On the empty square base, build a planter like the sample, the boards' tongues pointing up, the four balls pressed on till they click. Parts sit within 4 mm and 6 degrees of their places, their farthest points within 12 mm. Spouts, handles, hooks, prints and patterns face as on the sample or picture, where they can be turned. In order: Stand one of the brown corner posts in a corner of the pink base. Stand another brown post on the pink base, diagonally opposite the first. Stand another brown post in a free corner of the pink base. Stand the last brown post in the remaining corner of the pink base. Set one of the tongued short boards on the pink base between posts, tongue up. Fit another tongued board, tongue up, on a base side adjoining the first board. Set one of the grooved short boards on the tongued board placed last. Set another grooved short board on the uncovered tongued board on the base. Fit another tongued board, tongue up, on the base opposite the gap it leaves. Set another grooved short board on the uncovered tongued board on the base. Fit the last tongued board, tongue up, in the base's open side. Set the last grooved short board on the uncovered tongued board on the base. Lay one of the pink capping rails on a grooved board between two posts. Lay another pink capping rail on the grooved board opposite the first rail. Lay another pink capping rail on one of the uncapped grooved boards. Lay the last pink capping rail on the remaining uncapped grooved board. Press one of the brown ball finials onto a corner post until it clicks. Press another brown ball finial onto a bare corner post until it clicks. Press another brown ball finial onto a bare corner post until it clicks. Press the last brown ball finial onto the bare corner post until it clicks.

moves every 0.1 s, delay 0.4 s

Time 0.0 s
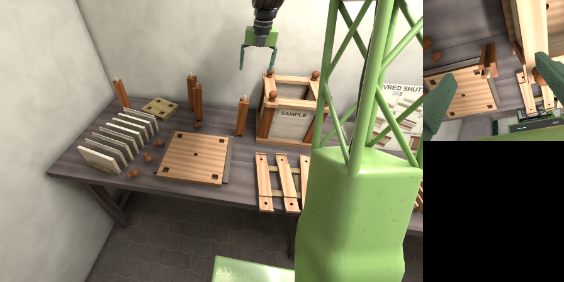C545 R544591439500600500599500484104e550484332

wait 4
B500500501
B500500508
B500500521
B500500535
B500500547
B500500558
B500500566
B500500572
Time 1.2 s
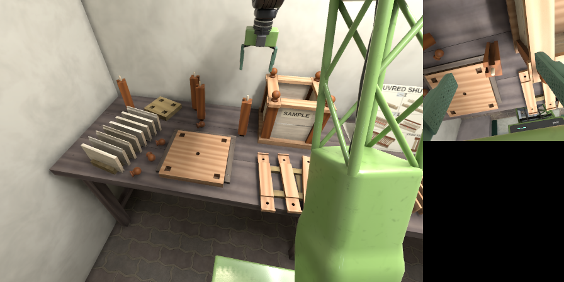C545 R544591439500600500599500484104e550484332

B500500574
B500500574
B500500571
B500500566
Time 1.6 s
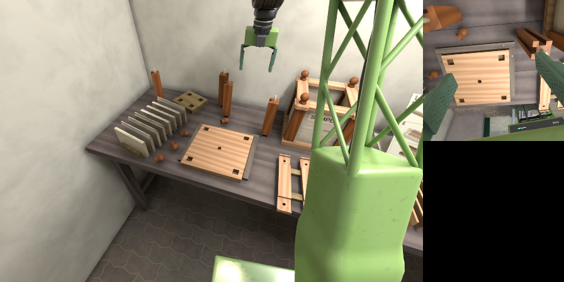C545 R544591439500600500599500484104e550484332

B500500558
B500500547
B500500535
B500500522
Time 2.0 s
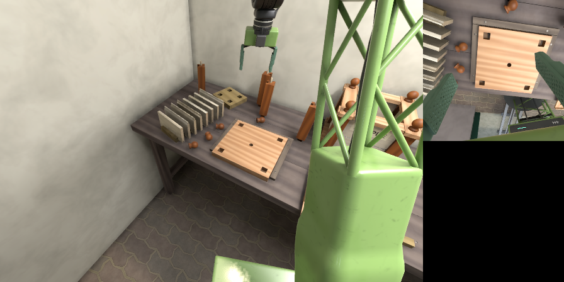C545 R544591439500600500599500484104e550484332

hold
hold
R502500500 B500500500
R507501497500501500500
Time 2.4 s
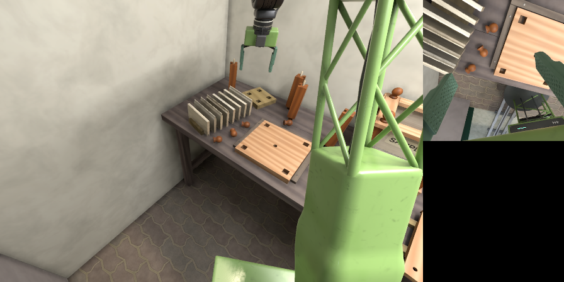C545 R544591439500600500599500484104e550484332

R515502494500503500495
R525503491500505500500
R533505489500506500494
R541506485500508500500
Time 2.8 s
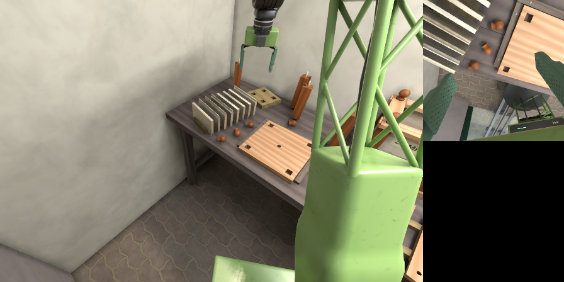C545 R544591439500600500599500484104e550484332

R547507482500509500496
R550507482500510500500
R550508482500510500496
R550508482500509499500
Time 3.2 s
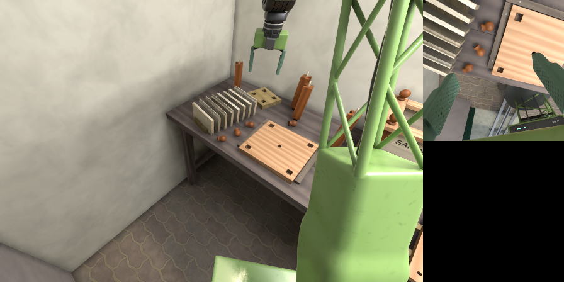C545 R554593435500600500597500478095e554483329

R550508482500509499495
R550508482500510500500
R550508482500510500496
R550509481500509500500
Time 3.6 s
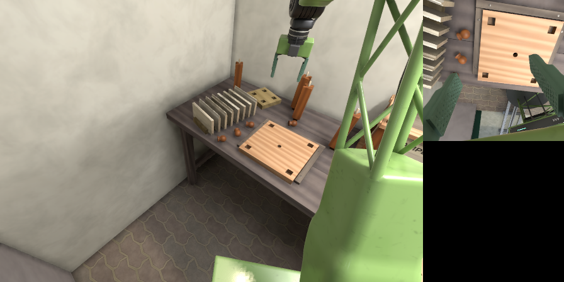C545 R575596428500600500593500464086e563481325

R550510482500509499496
R550510482500509499500
R540508485499508500500
R521504492
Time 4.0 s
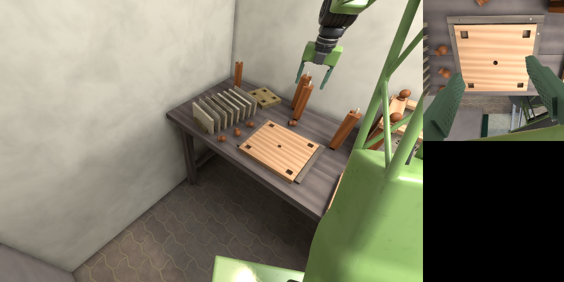C545 R597599420500600500587501451077e572480322

hold
R499499500500500499500
hold
hold
